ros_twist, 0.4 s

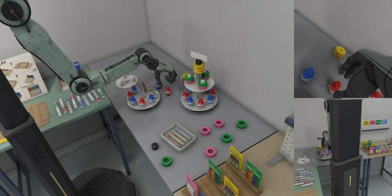R 648 -148 92, -1 0 -100, 96 -28 -1, 44, tips 19 25 149, 31 88 150, 8 88 150, -13 48 80. Base. Camera -124 -989 893, 46 63 -62, 73 -67 -14

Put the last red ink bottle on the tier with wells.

twist: {linear: {x: 0.010, y: -0.015, z: -0.012}, angular: {x: 0.00, y: -0.01, z: 0.09}}
gripper: {position: 0.044}
thumb: {thumb_x: 0.000, thumb_y: 0.000, thumb_z: 0.000}
index: {index_x: 0.000, index_y: 0.000, index_z: 0.000}
middle: {middle_x: 0.000, middle_y: 0.000, middle_z: 0.000}
ring: {ring_x: 0.000, ring_y: 0.000, ring_z: 0.000}
cmd_vel: {linear: {x: 0.000, y: 0.000}, angular: {z: 0.000}}
